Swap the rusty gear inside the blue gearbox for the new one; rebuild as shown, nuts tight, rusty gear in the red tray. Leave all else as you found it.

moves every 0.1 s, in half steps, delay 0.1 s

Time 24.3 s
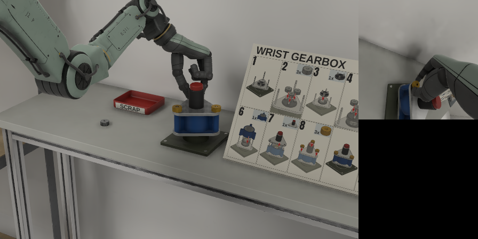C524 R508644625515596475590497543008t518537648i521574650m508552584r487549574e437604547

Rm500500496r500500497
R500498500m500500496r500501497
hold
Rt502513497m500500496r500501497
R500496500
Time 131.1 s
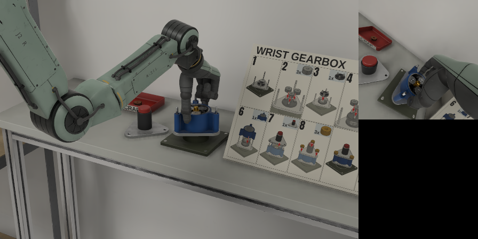C524 R509649610500600501548499588054t520507649i519606650m508554576r486552568e441615522

R494442502t499503500i500498500m500499513r501497511
R462466519t499510500i500490500
R426494538498500501500t500512500
R406520547498502501500t500510500i500491500
R402534547t500510500i500492500r500500501
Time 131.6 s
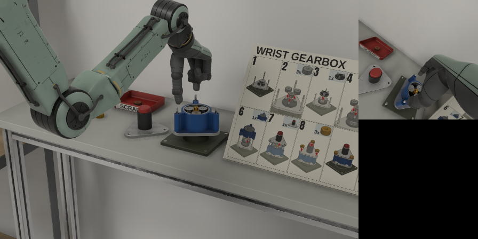C524 R495642617500600500549500587045t519513649i519601650m508552590r487548579e436616524

R405538545t500498500i500499500
R413536539500502500500t501504500i501494500m500500499r500500499
R434530530t500499500i500499500m500501500r499500500
R457520522t500504500i500495500m500501500r499500500
R478510510t500501500i500498500m500500501r500500501
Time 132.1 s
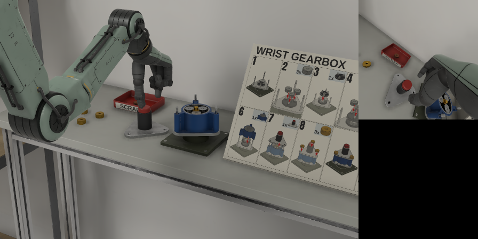C524 R475650626501600500550500587038t520517649i520594650m508553589r486548579e427618524

Rt501510499i501490499m500499498r501500498
Rt500501500i500499500m500499500r501500500
Rt500501500i500498500
R500502500i499503500
R498514501
